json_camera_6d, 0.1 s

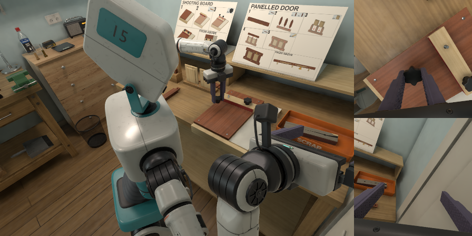R 307 44 388, 87 -16 46, 48 21 -85, 128. L 205 -95 998, 12 76 64, 94 -30 18, 35. Base. Camera 1562, -13 -75 -65
{"right": {"position": [0.307, 0.044, 0.388], "rotation": [-0.039, -0.964, -0.262, 0.483, 0.211, -0.849], "gripper": 0.128}, "left": {"position": [0.205, -0.095, 0.998], "rotation": [-0.328, -0.578, 0.747, 0.936, -0.304, 0.176], "gripper": 0.035}, "base": [0.000, 0.000, 0.000]}

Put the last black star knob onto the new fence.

{"right": {"position": [0.307, 0.044, 0.388], "rotation": [-0.039, -0.964, -0.262, 0.484, 0.211, -0.849], "gripper": 0.128}, "left": {"position": [0.235, -0.122, 1.016], "rotation": [-0.381, -0.564, 0.733, 0.916, -0.340, 0.214], "gripper": 0.026}, "base": [0.000, 0.000, 0.000]}
